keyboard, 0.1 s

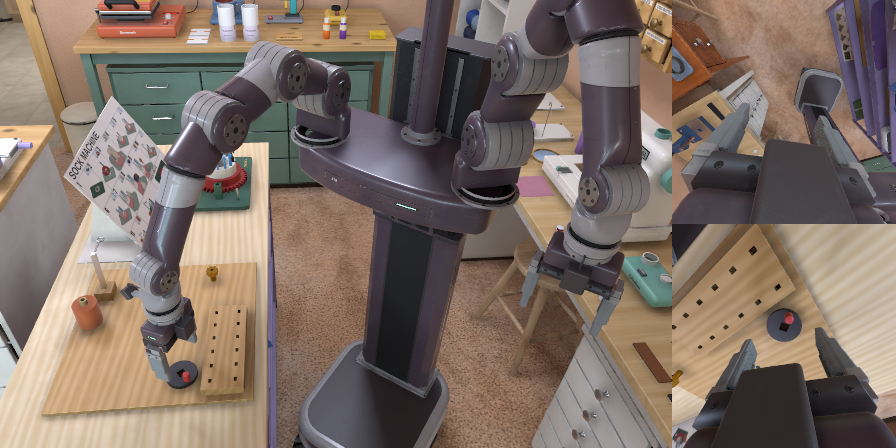R -289 840 643, 0 100 1, -31 1 -95, 85. L 359 585 543, 0 100 0, -85 0 53, 94. Base. Camera 1738, 2 62 79, 100 -3 0

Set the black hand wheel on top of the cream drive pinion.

R> f2
